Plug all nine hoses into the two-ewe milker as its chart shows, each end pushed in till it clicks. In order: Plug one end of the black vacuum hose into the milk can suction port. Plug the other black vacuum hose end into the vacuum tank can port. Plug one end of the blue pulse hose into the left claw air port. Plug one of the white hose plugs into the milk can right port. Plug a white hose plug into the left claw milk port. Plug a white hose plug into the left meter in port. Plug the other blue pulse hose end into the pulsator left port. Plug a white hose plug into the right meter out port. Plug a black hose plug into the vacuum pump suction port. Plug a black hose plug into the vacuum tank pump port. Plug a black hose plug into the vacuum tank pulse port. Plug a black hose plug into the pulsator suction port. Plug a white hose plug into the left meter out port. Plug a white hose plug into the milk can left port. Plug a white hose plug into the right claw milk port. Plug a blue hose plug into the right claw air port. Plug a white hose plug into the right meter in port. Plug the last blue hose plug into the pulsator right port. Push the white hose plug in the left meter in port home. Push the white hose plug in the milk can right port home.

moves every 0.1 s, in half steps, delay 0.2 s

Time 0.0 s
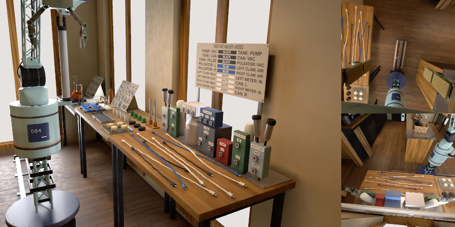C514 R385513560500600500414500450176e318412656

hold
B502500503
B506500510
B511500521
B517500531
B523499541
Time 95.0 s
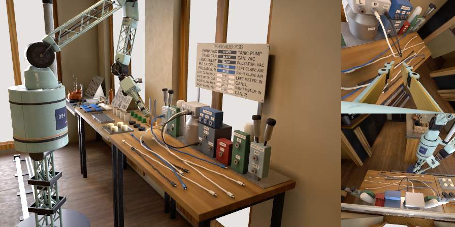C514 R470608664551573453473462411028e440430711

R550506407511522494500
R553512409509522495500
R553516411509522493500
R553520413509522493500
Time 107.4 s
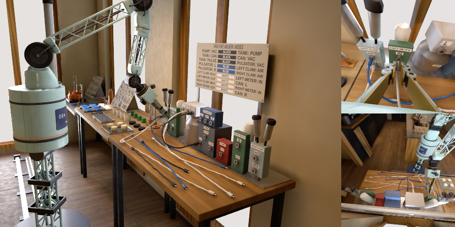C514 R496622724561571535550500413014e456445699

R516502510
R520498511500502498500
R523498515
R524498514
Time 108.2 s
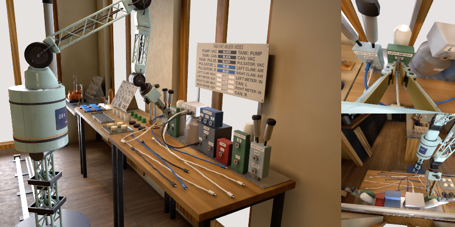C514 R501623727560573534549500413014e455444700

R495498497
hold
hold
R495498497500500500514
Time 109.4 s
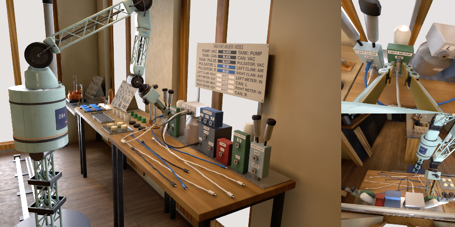C514 R500623726562570535549500413028e456446700

R471482484
R460466466500498500500
R465452445
R481444428500496500500
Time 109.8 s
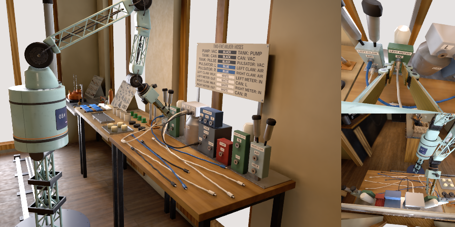C514 R496620724562571535549499413028e454442697

R500440419500492502500
R513442413502492502500
R516444406502494502500
R516450405500494500500
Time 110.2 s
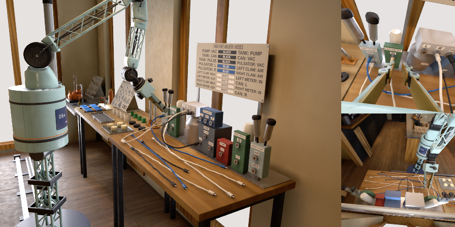C514 R493608708561571536552499415028e452429677

R517456402
R519466398500496502500
R521472398
R522480395
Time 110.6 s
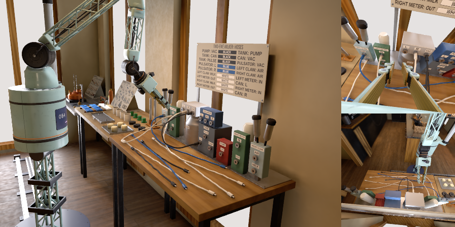C514 R496597687560570539555499417028e447419651

R525490397
R527500397
R531508398
R533518400
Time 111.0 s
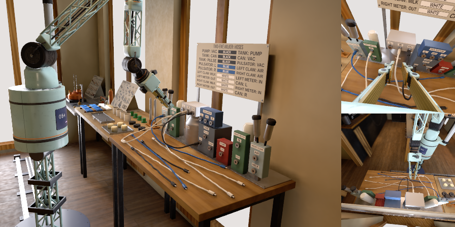C514 R501594664558571540556500417028e443417629

R538526403
R543532408
R545540414498500500500
R550546417
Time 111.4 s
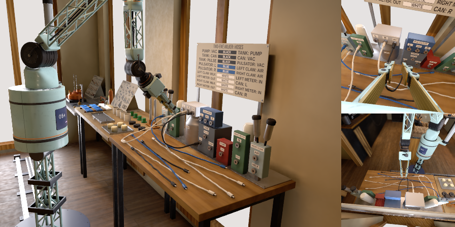C514 R509598642558571540557501418028e444423611

R553552423498500498500
R558556430498498498500
R563560438498496498500
R566560445498496498500
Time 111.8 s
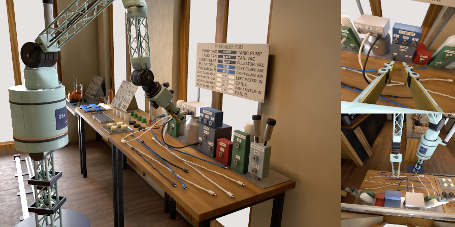C514 R520609625557571542558501419028e449436597

R569560451498496498500
R574562456498494498500
R577564462498492498500
R580562467497490496489
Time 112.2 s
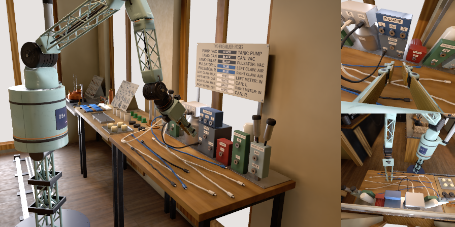C514 R535623612554571545563501423028e456453588

R581558473497490496500
R576554480499492496480
R567546486499494496500
R551534490497496494485
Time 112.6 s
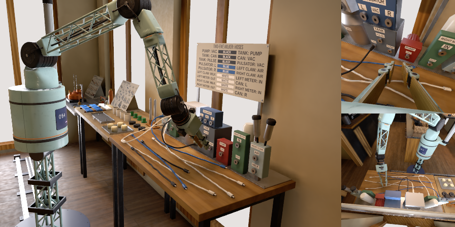C514 R551637605548572550571502430021e463473584

R538522496497498494500
R522512501499500496500
R510504502
hold
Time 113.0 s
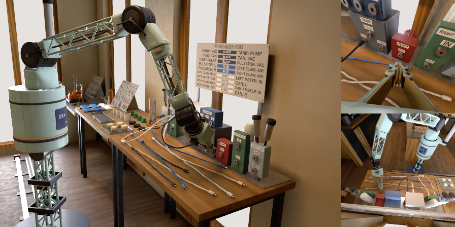C514 R561644602546571553575501434000e466483583

hold
hold
hold
R514514514500504500500
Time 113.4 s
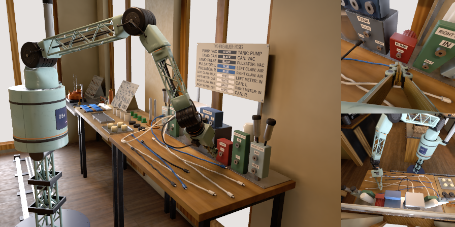C514 R562644602547571552574500433000e466483583

R528532526500510500500
R534544535500510500500
R531542530500508498500
R521538519
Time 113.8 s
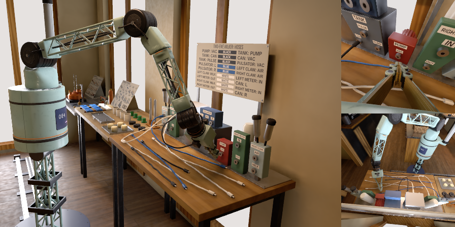C514 R566649606549571551571501430000e469488588

R512534512
R498522500
R484516490
R471506482
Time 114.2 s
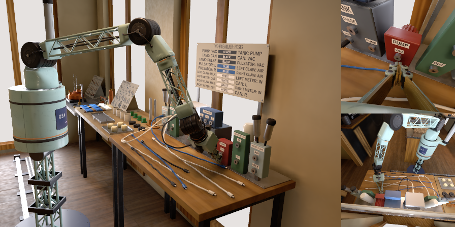C514 R569657610550571550570500429000e472495590

R467500481
R474482486
R480460491500502502521
R465452481498514502500
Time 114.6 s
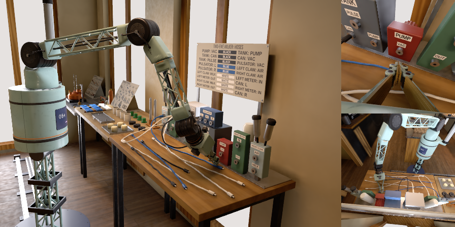C514 R563657606552570549569499428000e470492586

R444454466498524502531
R431462458499530504500
R433470458501534504500
R440476463501534504500
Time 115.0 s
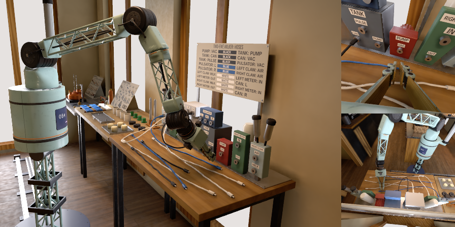C514 R554647601558571541559499419024e464476584

R448478467499534504500
R464482475499534504500
R477486483499534504500
R495490493499536504500
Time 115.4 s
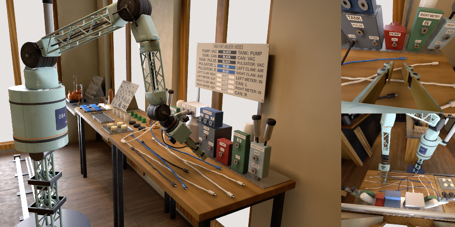C514 R541642593565572524535500406031e460466585

R510492502499536504500
R526498510497536505500
R535502515496538503500
R540504520496538503500
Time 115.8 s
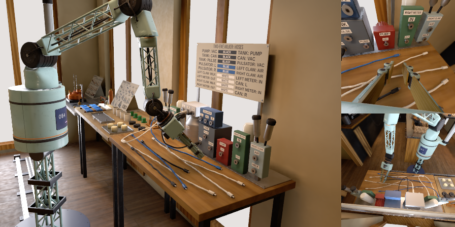C514 R541640591568573507510501400031e463462595

R542504520496538503500
R537504519496540503500
R533504519498540502500
R531504517498538502500
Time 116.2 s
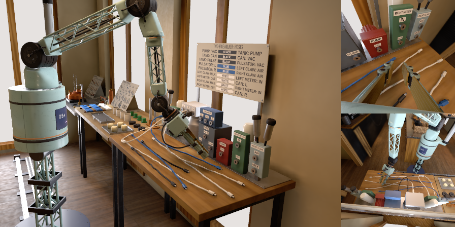C514 R549641595566574489483501402031e469462612

R526504514496538503500
R520502511496538503500
R514502510496538503500
R511500506498538502500
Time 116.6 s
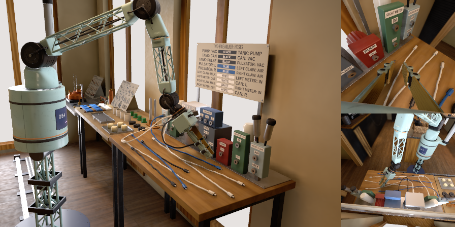C514 R554641598559576472457501410031e472464627

R509500507498536502500
R505500505498532502500
R505500503498526500500
R504500501498518500500
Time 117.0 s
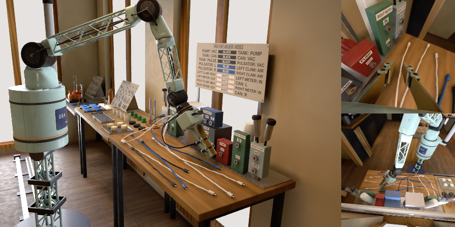C514 R556642599549577459435501424031e474466637

R502500502498512500500
hold
R502500500500502500500
R500500500500502500500
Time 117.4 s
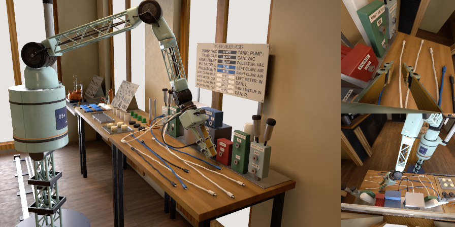C514 R556642599543577453426500433031e475467641

R500500500
hold
R502502500
R513516504498498498500
